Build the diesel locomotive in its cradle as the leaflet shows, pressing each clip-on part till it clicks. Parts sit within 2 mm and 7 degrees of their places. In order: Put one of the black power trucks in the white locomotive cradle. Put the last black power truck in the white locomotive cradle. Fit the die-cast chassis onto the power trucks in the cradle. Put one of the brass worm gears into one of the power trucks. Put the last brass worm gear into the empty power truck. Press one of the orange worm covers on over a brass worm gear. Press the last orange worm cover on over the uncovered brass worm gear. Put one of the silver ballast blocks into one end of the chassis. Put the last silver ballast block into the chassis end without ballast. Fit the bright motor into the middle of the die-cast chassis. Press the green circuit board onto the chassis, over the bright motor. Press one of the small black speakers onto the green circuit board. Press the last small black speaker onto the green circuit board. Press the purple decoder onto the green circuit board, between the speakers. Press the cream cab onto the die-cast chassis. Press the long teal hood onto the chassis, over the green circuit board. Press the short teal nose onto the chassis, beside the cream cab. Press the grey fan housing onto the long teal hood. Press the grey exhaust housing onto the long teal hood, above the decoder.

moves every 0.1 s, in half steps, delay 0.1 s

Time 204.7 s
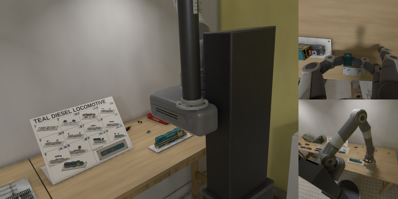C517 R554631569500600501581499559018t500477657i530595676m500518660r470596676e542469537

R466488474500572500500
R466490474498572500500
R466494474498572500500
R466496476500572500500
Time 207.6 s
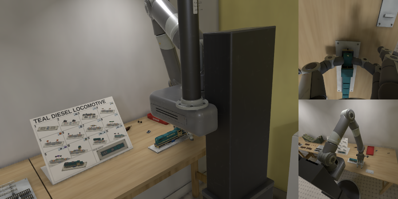C517 R534636553502600498562497422018t500477657i530595676m500518660r470595676e512473534

R500516500
R500522500e519514515
R500522500
hold
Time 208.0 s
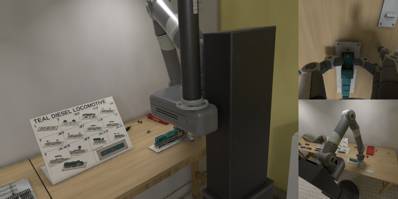C517 R534638553502600498562497422018t500477655i530595676m500518658r470595676e514474535

R500508500
R500500500
R500500500
hold
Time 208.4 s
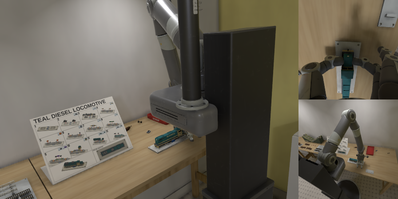C517 R534637553502600498562497422018t500477656i530595676m500518658r470595676e514473534

R500502500
hold
Rt500507497m500487494
R500500500t500502499m500495498
Rt500499500m500501500
R500498500t500498500m500502500
Rt500497500m500502500
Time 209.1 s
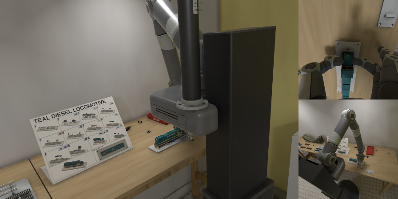C517 R534637553502600498562497422020t500476656i530595676m500519659r470595676e513473534

R500496500m500502500
R500492500t500498500
R500482500t500499500i500502499m500502500r500502499
R500474500t500500501i500515491m500502500r500515492
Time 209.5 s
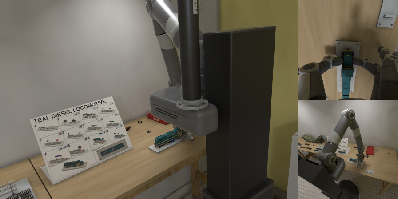C517 R534636553502600498562497422025t500474656i530595676m500522659r470595676e513472533

R500468506500498500500i500518489r500517491
R499470516500494498500t500500501i500519488m500502501r500516490
R497478540502488498500i500516489r500513491
R498486564504482496500r500510492
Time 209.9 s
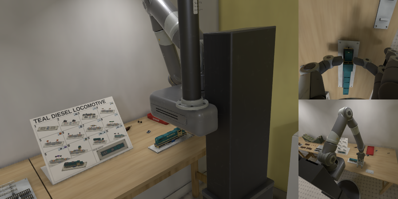C517 R534629555503600498564497423027t500473657i530612666m500524659r470611668e509468529

R498494590504478496500i500507494r500509492
R495498606504474496500r500506495
R494500614506472496500
R494502618508472497500
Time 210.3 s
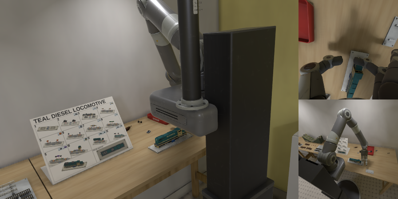C517 R533627574505600502575497434028t500473657i530623658m500525660r470623658e503473530

R496504618508474497500
R494506618508474499500
R494506620508472499500
R496508620508472499500
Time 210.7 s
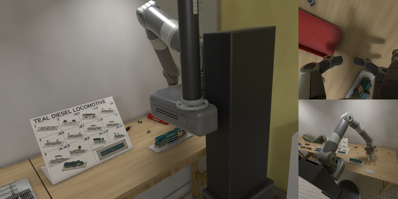C517 R531628600506600508587498451028t500473657i530624657m500525660r470625657e503484536

R498510618508472499500
R498512618510474499500
R498514616510474501500
R497518610510474501500
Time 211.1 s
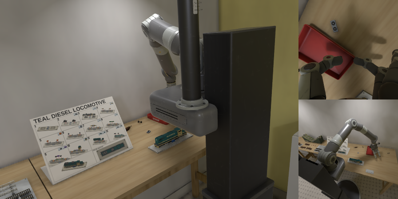C517 R531630626506599513596498471028t500473657i530624657m500525660r470625657e508498544

R498520592510476503500
R499522574508480503500
R501524548506486502500
R498524524
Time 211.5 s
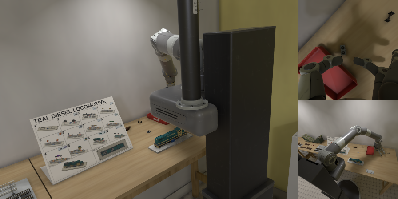C517 R530635647503598519599499489028t500473657i530624657m500525660r470625657e517515550

R499514510504498500500
R500504502
hold
hold
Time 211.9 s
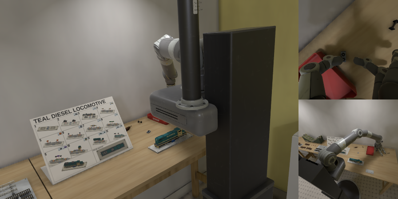C517 R530638650502598520600499492028t500473657i530624657m500525660r470625657e519521551

Rt500504500m500496500
Rt500511500m500489500
Rt500502499i500499501m500496498r500499500
R500502500t500501500i500501500m500498500r500500499
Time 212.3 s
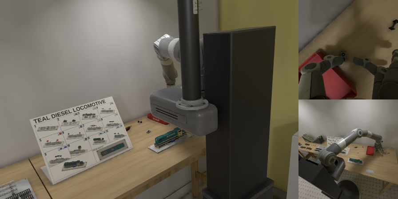C517 R530638650502598521600500492021t500477658i530624657m500521660r470625657e519520551

R500510500t500502500m500496500r500501499
R500518498t500503501m500496501
R500520498t500504500m500496500
R500518500t500505500
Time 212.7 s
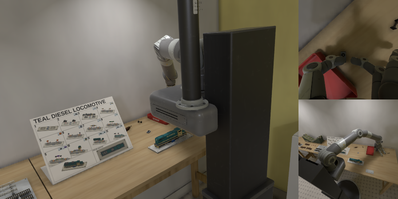C517 R530640650502598521600500492013t500480658i530624658m500516660r470625656e519522551

R500514500t500502499i500500499m500495498r500498502
R500510500t500506496i500497503m500489494r500493506
R500508500t500501499i500502498m500498499r500499500
Rt500501501i500505496m500504502r500502498
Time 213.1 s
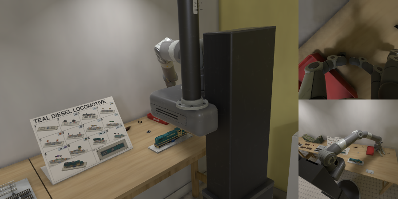C517 R529643650502598521600500492003t500484657i530621661m500510658r470623659e520525551

R502504500t500499503i500504496
Rt500499503
Rt500498503i500501499
Ri500504496
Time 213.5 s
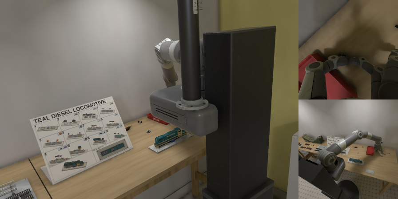C517 R529643650502598521600500492004t500486656i530622659m500513659r470625657e520525551

R502506500500500500500t500498504
R506506498i500504497
R510504499t500497504
R520506499500500500500i500502498
R528508498
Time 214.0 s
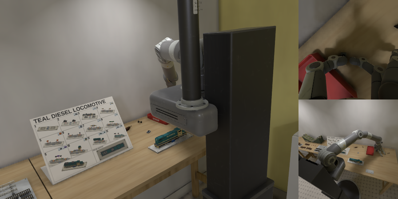C517 R530643650501598521600500492005t500485658i530624657m500513660r470625657e520524551

R532508496
R530508496
R522508498
R516508497
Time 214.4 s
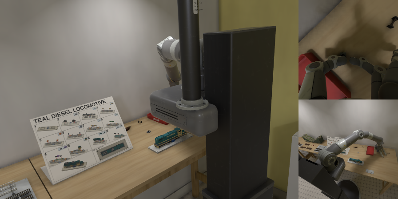C517 R535643650501598521600501492006t500484658i530625656m500513660r470625657e523523552

R510506499
R506502498t500499501
R504498498
R502496498
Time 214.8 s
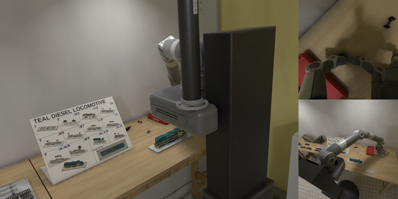C517 R537642650501598521600501492007t500484659i530625656m500513660r470625657e524523552

R500494500
R498496500t500501499
hold
hold
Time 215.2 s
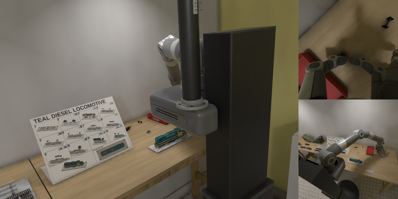C517 R538642649501598521600500492007t500483659i530625656m500513660r470625657e524522552

R498484500t500496499m500505500
R496472500498498500500t500490499m500511500
R488474501496492500500
R480490503494488500500
